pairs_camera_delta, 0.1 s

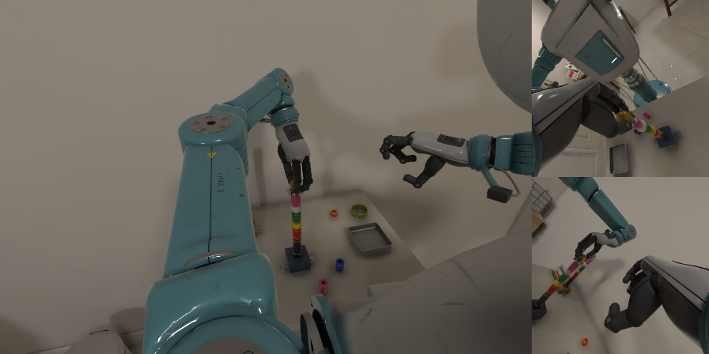R 275 -16 572, -40 47 79, -66 -74 11, 30, tips 16 16 107, 16 78 107, 6 44 74. L 67 15 614, 10 84 54, -42 -46 78, 17, tips 15 -31 124, 24 -62 125, 7 -64 125. Base. Camera 635, -9 -83 -55

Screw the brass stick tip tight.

R: position x=+0 y=+0 z=+0 grip=+1 thumb thumb_x=+0 thumb_y=+0 thumb_z=+0 index index_x=+0 index_y=+0 index_z=+0 middle middle_x=+0 middle_y=+0 middle_z=+0 | L: position x=+0 y=+0 z=+0 rotation rx=+0.0 ry=-0.2 rz=+0.2 grip=-15 thumb thumb_x=+0 thumb_y=-12 thumb_z=-3 index index_x=-1 index_y=+6 index_z=-2 middle middle_x=+0 middle_y=+6 middle_z=-2 | base forward=+0 left=+0 turn_left=+0.0
